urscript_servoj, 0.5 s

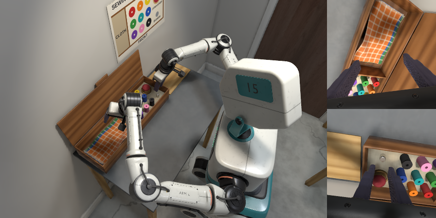R joints 114 51 -98 103 -87 90 -115, 507 -263 123, 25 -6 -97, 23 97 0, 30. L joints 112 21 -87 81 90 -87 -10, 578 59 200, 41 -10 -91, 87 34 35, 102. Torso joints 204. Base. Camera 200 529 1107, 19 -55 -81, -94 -34 1
servoj([1.9895, 0.8921, -1.7166, 1.7993, -1.5122, 1.5765, -2.0147]) # right
rq_move(194) # right
servoj([1.9485, 0.3681, -1.5160, 1.4197, 1.5742, -1.5197, -0.1712]) # left
rq_move(53) # left
set_torso([0.204])
set_base([0.000, 0.000, 0.0000])

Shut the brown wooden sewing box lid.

servoj([2.0349, 0.9743, -1.6837, 1.8699, -1.4557, 1.6487, -2.0229]) # right
servoj([1.9738, 0.3801, -1.5077, 1.5550, 1.4098, -1.4113, 0.2454]) # left
set_base([0.000, 0.000, 0.0002])
